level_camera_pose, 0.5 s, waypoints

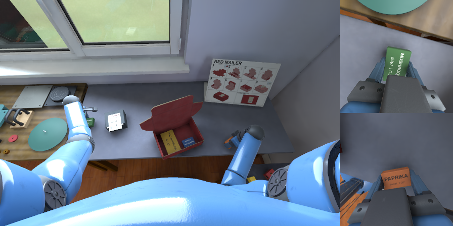R 371 830 286, -10 98 15, 83 0 56, 70. L -549 829 420, -17 99 -2, -11 0 99, 58. Base. Head -2 59. Camera 867, 0 86 51, 100 0 0
R593707322490598515583500556070 L363707355483599498489500599058 B500500500 E500500

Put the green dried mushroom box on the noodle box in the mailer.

R583695337493598521594499534069 L363702355483599498489500599056
